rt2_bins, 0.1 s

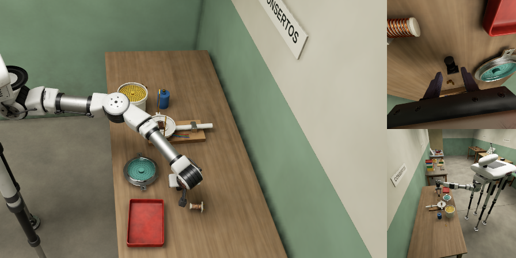R 686 -438 49, 20 47 -86, -92 38 0, 44. Base. Camera 182 -1041 1200, 45 52 -73, 83 -54 13

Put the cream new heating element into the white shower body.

0 129 125 133 128 128 110 152 128 128 128
